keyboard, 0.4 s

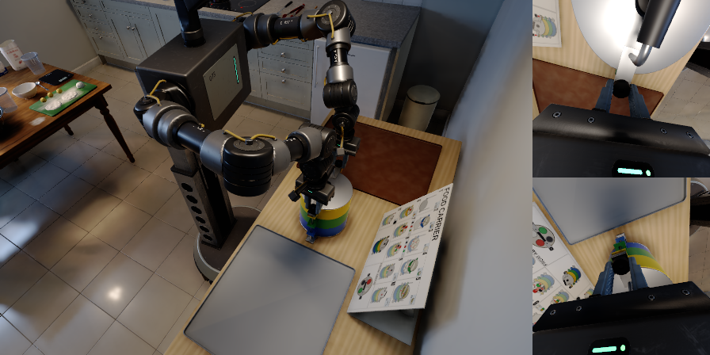R 94 807 580, 0 100 0, -80 0 60, 27. L 206 808 773, 1 100 0, -88 0 47, 27. Base. Camera 1013, -5 75 66, 100 7 0

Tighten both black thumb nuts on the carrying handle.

R> e47 x27 L> e42 x27
